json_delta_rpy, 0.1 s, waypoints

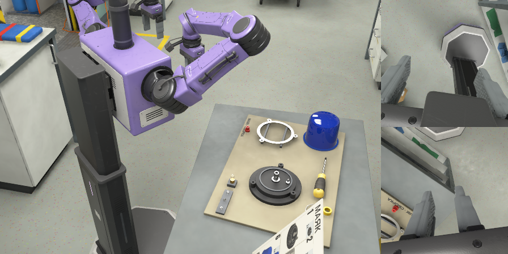R 295 -39 1063, 0 0 -100, 4 100 0, 30. L 323 275 1115, 0 0 -100, 0 -100 0, 94. Base. Camera -491 -1148 1864, 45 65 -61, 81 -59 -3

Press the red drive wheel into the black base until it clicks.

{"right": {"position": {"x": 25.7, "y": -46.5, "z": -33.2}, "rotation": {"roll": 0.0, "pitch": 0.0, "yaw": -16.5}}, "left": {"position": {"x": 0.5, "y": 0.2, "z": 0.1}}, "base": {"forward": 0.2, "left": 0.0, "turn_left": 0.0}}
